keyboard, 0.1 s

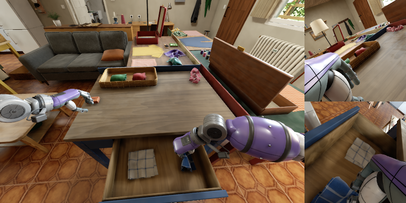R 143 514 162, 18 98 1, -98 18 -8, 0, tips 15 30 124, 22 46 124, 5 44 124, -10 43 56. L -308 358 327, 25 93 27, -32 34 -89, 26, tips 15 -26 124, 21 -67 126, 4 -68 125, -13 -68 122. Base. Head -5 45. Camera 1265, 0 71 71, 100 0 0

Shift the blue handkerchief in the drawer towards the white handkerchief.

R> a4 f3 s1 l1 x1
